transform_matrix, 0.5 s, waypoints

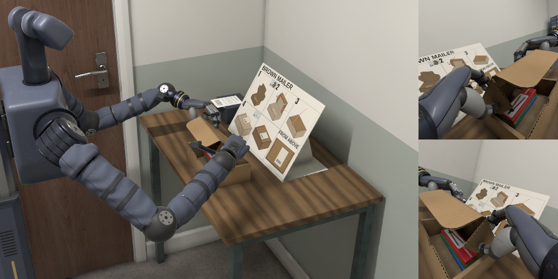R 626 -54 123, 20 64 -74, 72 42 55, 37, tips 15 21 124, 24 73 125, 6 72 125, -10 40 66, -21 39 59. L 629 132 123, 19 -64 -74, -72 43 -55, 36, tips 15 -21 124, 23 -73 126, 6 -73 125, -10 -40 66, -21 -40 59. Base. Camera -77 -1608 1140, 33 81 -49, 93 -38 0
right matrix: -0.663 0.722 0.199 0.626 0.646 0.417 0.639 -0.054 0.378 0.552 -0.743 0.123; gripper: 0.037; thumb: 0.015 0.021 0.124; index: 0.024 0.073 0.125; middle: 0.006 0.072 0.125; ring: -0.010 0.040 0.066; little: -0.021 0.039 0.059
left matrix: -0.670 -0.718 0.188 0.629 -0.637 0.427 -0.642 0.132 0.380 -0.550 -0.744 0.123; gripper: 0.036; thumb: 0.015 -0.021 0.124; index: 0.023 -0.073 0.126; middle: 0.006 -0.073 0.125; ring: -0.010 -0.040 0.066; little: -0.021 -0.040 0.059
base: 0.000 0.000 0.000

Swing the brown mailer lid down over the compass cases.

right matrix: -0.678 0.698 0.231 0.624 0.646 0.416 0.640 -0.054 0.350 0.583 -0.733 0.118; gripper: 0.034; thumb: 0.016 0.023 0.124; index: 0.023 0.071 0.125; middle: 0.006 0.074 0.125
left matrix: -0.686 -0.695 0.218 0.626 -0.635 0.424 -0.646 0.131 0.356 -0.581 -0.732 0.117; gripper: 0.034; thumb: 0.016 -0.022 0.124; index: 0.023 -0.071 0.125; ring: -0.010 -0.040 0.065; little: -0.022 -0.040 0.059
